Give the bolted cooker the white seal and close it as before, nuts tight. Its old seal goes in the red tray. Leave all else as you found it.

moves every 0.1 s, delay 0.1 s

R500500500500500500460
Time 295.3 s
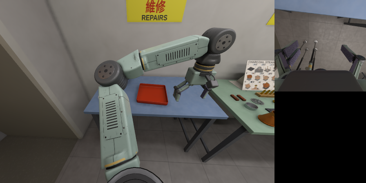C538 R563575334500600500600500505120e477542325

R494499503500505500460
R484496507500512500460
R470493513500517500460
R457491519500519500460e469510494
R448491523500519500460e461502485
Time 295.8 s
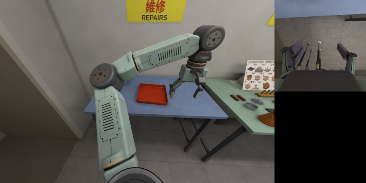C538 R556573336500600500600500490102e473544324

R441491525500519500460e456495476
R437492527500519501464e457496474
R436493527500519501500e462498475
R441496526500519501500e468500478
R447497523500519501500e475506484
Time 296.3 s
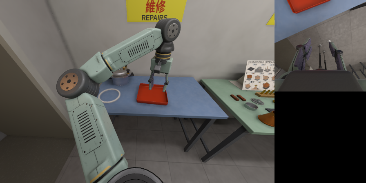C538 R523568350500600500589500455052e452545314

R461499517500515501500e483509491
R473500512500508501500
R485500507
R492500504
R496500502
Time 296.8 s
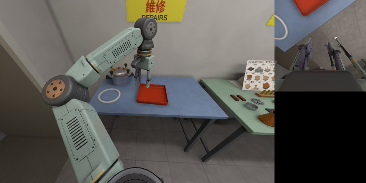C538 R508568357500600500580500440048e444548309

R497500501
hold
hold
hold
B501500500
B506500500
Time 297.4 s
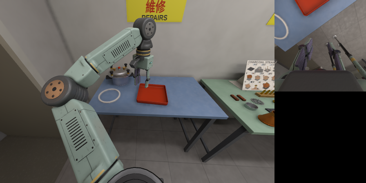C538 R506568358500600500580500440048e443548309

B515501500
R500501502 B526502500
B536503500
B545503500
B553503501
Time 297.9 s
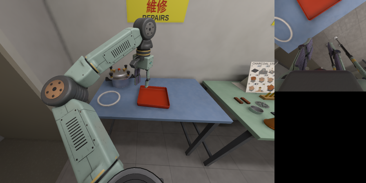C538 R506568358500600500580500440048e443548307

B561504501
B566504500
B568504500
B571504500
B573505501
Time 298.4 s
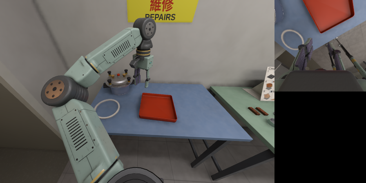C538 R506568358500600500580500440048e444548305

B571505501
B569505501
B563504500
B559504500
B550503500
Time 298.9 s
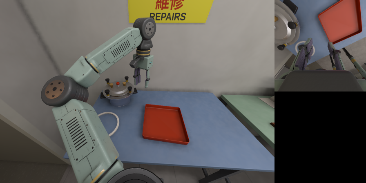C538 R506568358500600500580500440048e444548306

B543503500
B534502500
B524502500
B513501500
hold
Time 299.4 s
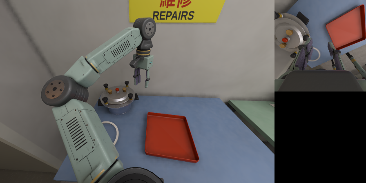C538 R506568358500600499580500440048e443548308

hold
hold
hold
hold
R490503504500495500500e494494491
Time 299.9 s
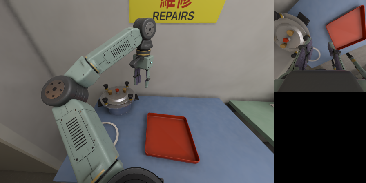C538 R506568358500600500580500440048e443548309

R478506509500489500500e489490483
R466507514500486499500e486493482
R461506517500487499500e486501486
R469507514501491500500e489506492
R480509508
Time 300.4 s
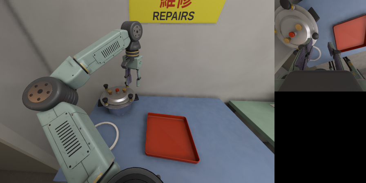C538 R493571364501600500590499456048e438546302

R491508504
R496507501500500500500
R499505500
R500503500
hold
